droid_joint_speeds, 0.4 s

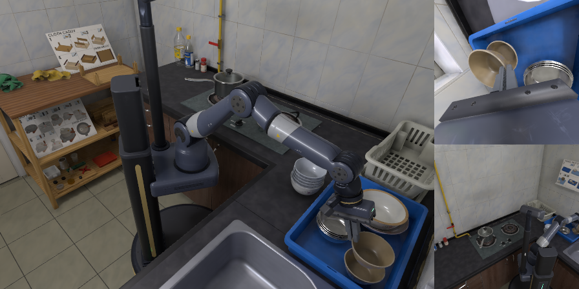R joints 60 53 43 0 61 89, 407 -597 142, 20 -33 -92, -48 79 -38, 3. Torso joints 443. Base. Camera -116 -963 818, 23 77 -59, 96 -27 2

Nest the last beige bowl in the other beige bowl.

[0.00, 0.00, 0.22, 0.02, -0.30, -0.01, 1.00, 0.000, 0.000, 0.000, 0.000]
